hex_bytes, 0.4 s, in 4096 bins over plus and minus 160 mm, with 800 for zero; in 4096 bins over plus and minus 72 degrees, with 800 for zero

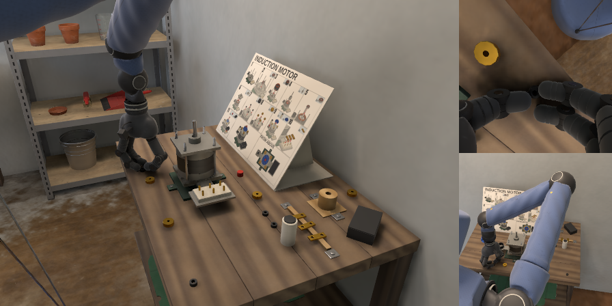R -248 535 908, 0 100 0, -93 0 38, 5, tips 0 -16 159, 15 13 160, -15 9 159. Base. Camera 542, 0 47 88, 100 0 0

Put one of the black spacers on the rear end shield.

7D97F17A8800800800FFF8008168048007F38038007EE805800800800
